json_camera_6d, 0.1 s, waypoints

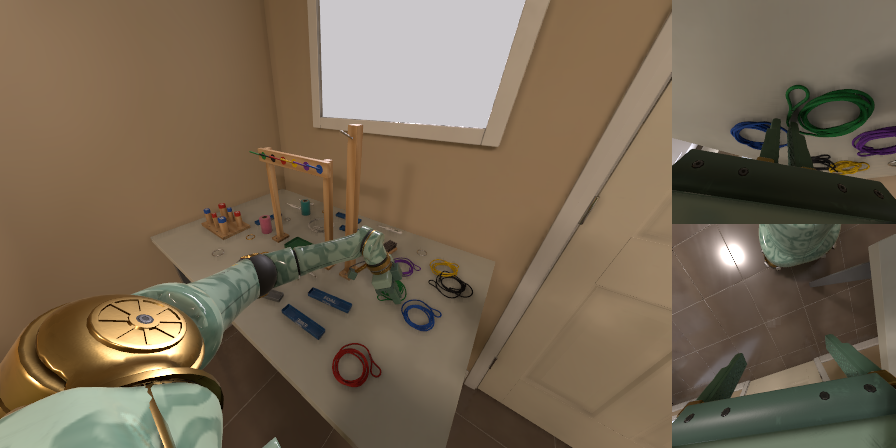R 356 360 209, 0 87 50, -67 -37 64, 110. L 181 218 666, 46 81 36, 27 -51 81, 11. Base. Head 48 30. Camera 544, 0 -87 -50
{"right": {"position": [0.356, 0.360, 0.209], "rotation": [-0.738, 0.336, -0.585, -0.675, -0.369, 0.639], "gripper": 0.110}, "left": {"position": [0.181, 0.218, 0.666], "rotation": [-0.845, 0.278, 0.457, 0.272, -0.513, 0.814], "gripper": 0.011}, "base": [0.000, 0.000, 0.000], "head": [0.830, 0.523]}

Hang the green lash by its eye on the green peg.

{"right": {"position": [0.356, 0.361, 0.209], "rotation": [-0.738, 0.337, -0.585, -0.675, -0.368, 0.639], "gripper": 0.110}, "left": {"position": [0.181, 0.225, 0.670], "rotation": [-0.845, 0.278, 0.457, 0.272, -0.514, 0.814], "gripper": 0.011}, "base": [0.000, 0.000, 0.000], "head": [0.818, 0.528]}
